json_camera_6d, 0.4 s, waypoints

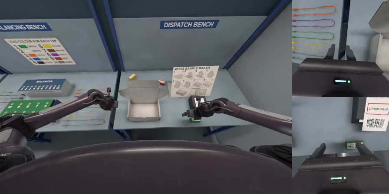R 340 136 743, 1 30 95, 100 -5 0, 100. L -268 54 743, -25 9 96, 96 10 25, 34. Base. Camera 792, 0 -53 -85
{"right": {"position": [0.340, 0.136, 0.743], "rotation": [-0.052, -0.951, 0.304, 0.999, -0.053, 0.005], "gripper": 0.100}, "left": {"position": [-0.268, 0.054, 0.743], "rotation": [0.074, -0.991, 0.115, 0.964, 0.101, 0.245], "gripper": 0.034}, "base": [0.000, 0.000, 0.000]}

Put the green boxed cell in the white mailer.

{"right": {"position": [0.400, 0.157, 0.747], "rotation": [-0.042, -0.940, 0.339, 0.999, -0.037, 0.022], "gripper": 0.100}, "left": {"position": [-0.268, 0.055, 0.743], "rotation": [0.073, -0.991, 0.114, 0.964, 0.100, 0.245], "gripper": 0.034}, "base": [0.000, 0.000, 0.000]}
